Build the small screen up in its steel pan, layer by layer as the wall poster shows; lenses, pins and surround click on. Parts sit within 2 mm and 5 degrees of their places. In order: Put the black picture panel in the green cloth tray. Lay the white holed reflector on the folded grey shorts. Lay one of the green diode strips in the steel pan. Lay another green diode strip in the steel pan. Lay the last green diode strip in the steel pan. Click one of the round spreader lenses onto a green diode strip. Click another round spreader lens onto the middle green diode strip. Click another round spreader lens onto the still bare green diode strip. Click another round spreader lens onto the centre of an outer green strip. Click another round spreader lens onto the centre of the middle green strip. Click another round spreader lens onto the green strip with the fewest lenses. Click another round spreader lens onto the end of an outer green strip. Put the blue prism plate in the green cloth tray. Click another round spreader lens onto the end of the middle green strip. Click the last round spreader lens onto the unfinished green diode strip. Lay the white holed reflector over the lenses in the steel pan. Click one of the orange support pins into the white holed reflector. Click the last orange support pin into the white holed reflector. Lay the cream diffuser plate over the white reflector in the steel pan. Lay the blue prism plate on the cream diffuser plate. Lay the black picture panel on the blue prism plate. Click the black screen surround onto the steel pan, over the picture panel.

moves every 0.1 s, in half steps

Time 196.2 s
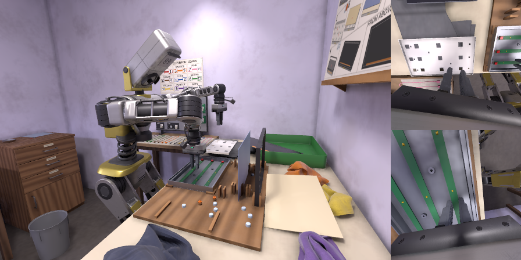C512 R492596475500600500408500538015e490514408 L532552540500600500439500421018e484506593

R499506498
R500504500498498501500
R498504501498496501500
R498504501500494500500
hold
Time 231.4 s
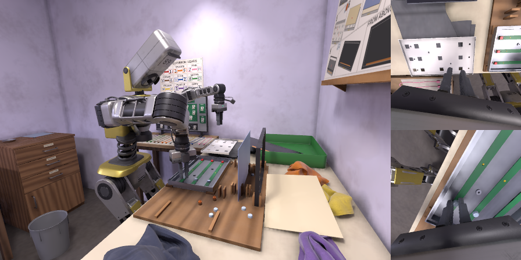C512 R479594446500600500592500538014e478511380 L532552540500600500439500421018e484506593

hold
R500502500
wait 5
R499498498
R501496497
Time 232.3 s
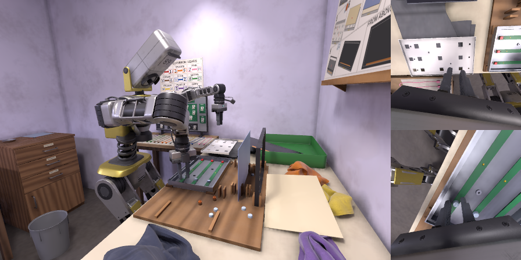C512 R479595446500600500592500538024e478511380 L532552540500600500439500421018e484506593

hold
R502498499
R500498500500500500476
hold
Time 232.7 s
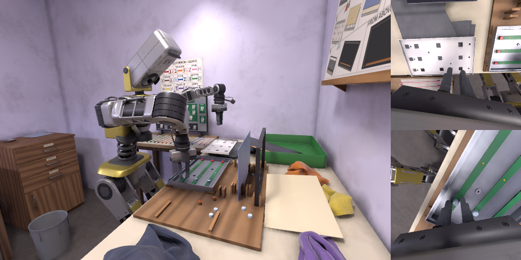C512 R480594446500600500592500538014e478511380 L532552540500600500439500421018e484506593

R500500500
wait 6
R500504500
R500508500
R500514500
R500520500
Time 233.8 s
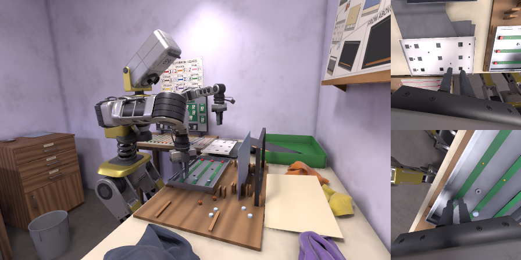C512 R480594446500600500592500538014e478511380 L531552540500600500439500421018e484506593

R500524500e505508507
R500524500
R500520500
R500514500
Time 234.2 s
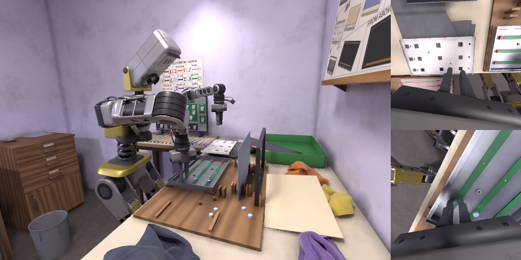C512 R479595446500600499592500538014e478510380 L531552540500600500439500421018e484506593

R500508500
R500504500
R500502500
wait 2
R500502500500500500511
hold
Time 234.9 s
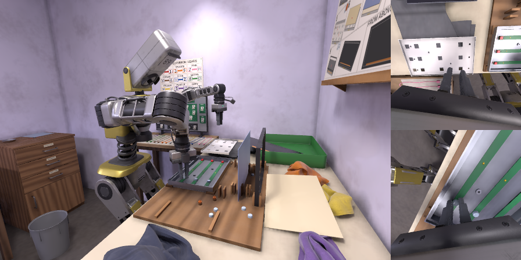C512 R479595446500600500592500538025e478510380 L532552540500600500439500421018e484506593

hold
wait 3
R501498497
R502488495
R508474483500504500500
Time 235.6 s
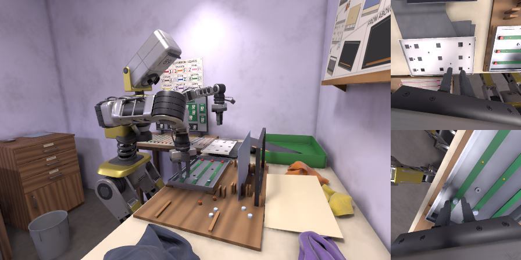C512 R480593445500600500592500538025e478510380 L532552540500600500439500421018e484506593

R516464467500508500500
R528464444500510500500
R536474423498512501500
R543486409498514501500
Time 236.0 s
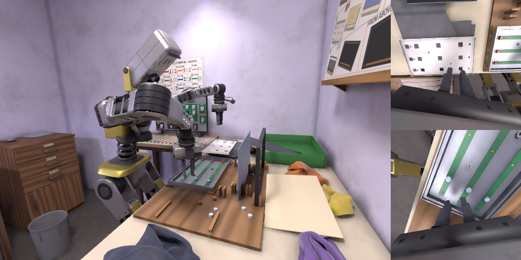C512 R486586432500600499595500530025e469505370 L532552540500600500439500421018e484506593

R544494405500512500500
R545502404500510500500e441498454
R546506406500510500500e450500465
R547510408500510500500
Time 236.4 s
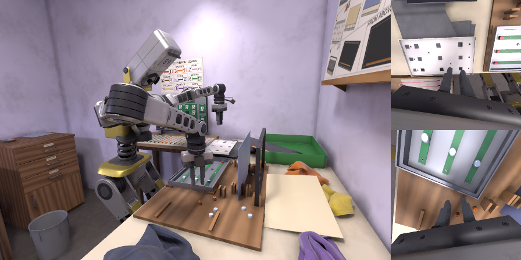C512 R496587412500600500597500523025e456505360 L532552540500600500439500421018e484506593

R546512406498510501500
R547512408498510501500
R549512413499510498500
R543510429499510498500
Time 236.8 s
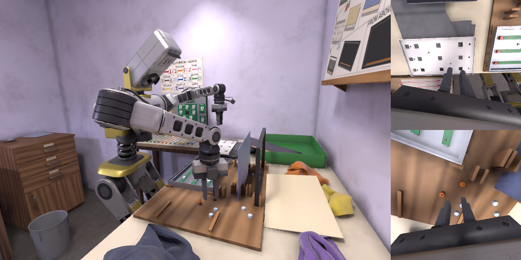C512 R506590392499600500599501515025e450508356 L532552540500600500439500421018e484506593

R531508452499508498500
R518504472
hold
hold
